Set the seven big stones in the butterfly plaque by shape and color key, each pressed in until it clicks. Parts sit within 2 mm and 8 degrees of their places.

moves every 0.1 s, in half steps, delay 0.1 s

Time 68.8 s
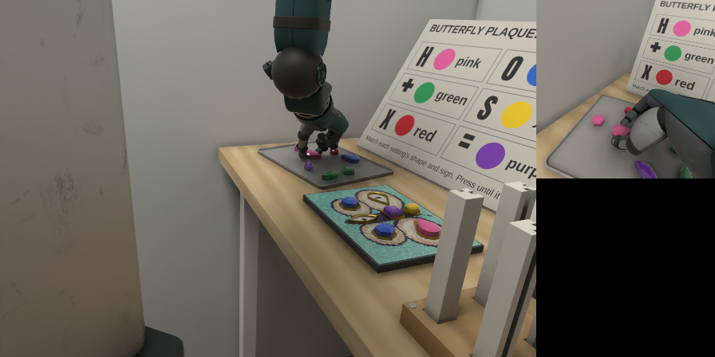C522 R523561446477585547590500545011t515528624i515563626m507544569e509429403

Rt500499500i500501500
Rt500497500i500503500
Rt500496500i500504500
hold
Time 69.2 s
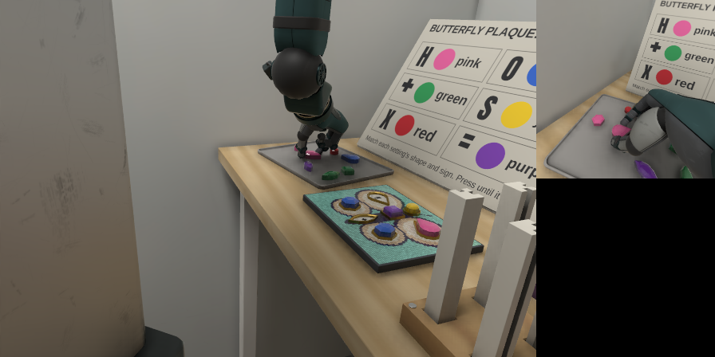C522 R522561446477585547589500545014t515526624i515565626m507544569e509430403

hold
hold
R500498500i500502500
R500490500i499502500
R501482501499498499500t500501500i500503500m500500501
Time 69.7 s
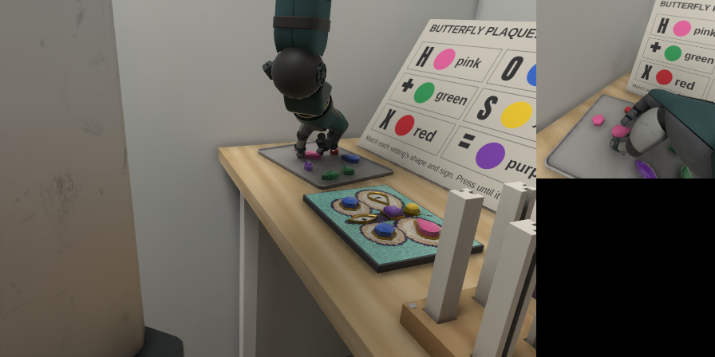C522 R522560446477585547589500545018t515523624i515568626m507544569e509429403

R499480504487488494500t500502500i500501500m500500502
R497482506475474486500
R496486510466456475500m499500502
R495490512461444468500m499500502
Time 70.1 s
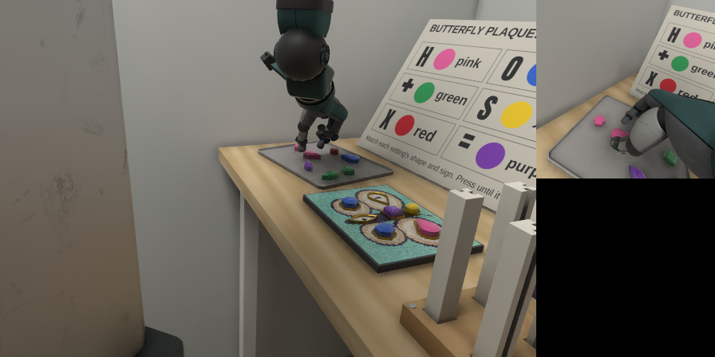C522 R522557446479593530580499559016t515525624i515570626m507544571e509421405

R495494512464442468500m500500502
R495496509472450472500m500500502
R495498506482462478500m500500502
R495498503489474485500
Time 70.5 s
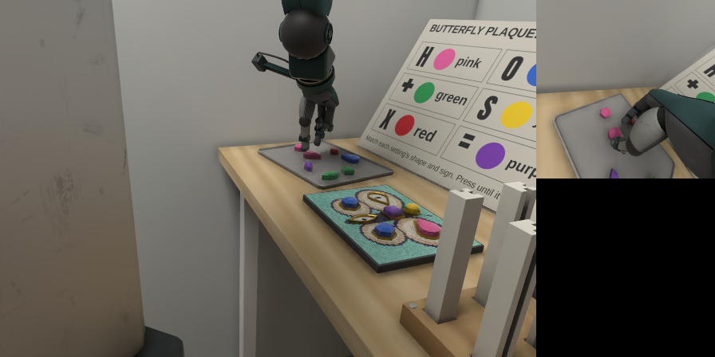C522 R522556447493600505554500584016t515525624i515570626m506544573e507417406

R496500502494484492500
R499500501497492495500
R500500500500496497500
hold
